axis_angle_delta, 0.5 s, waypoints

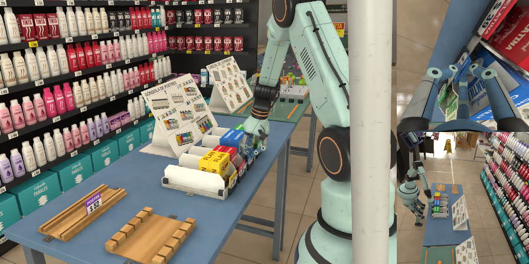R 351 -327 60, 20 0 -98, 97 11 20, 1, tips 0 -11 147, 6 5 146, -6 5 146. Base. Camera -91 718 565, 50 -79 -35, -85 -53 -3

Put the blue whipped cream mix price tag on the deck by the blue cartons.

position: 0.0 -0.1 -0.3; rotation: 0.26 -0.97 0.01 2.5; gripper: 0.0; thumb: 0.0 0.3 -0.2; index: -0.2 -0.3 -0.2; middle: 0.3 -0.3 -0.2
base: 0.0 0.0 0.0
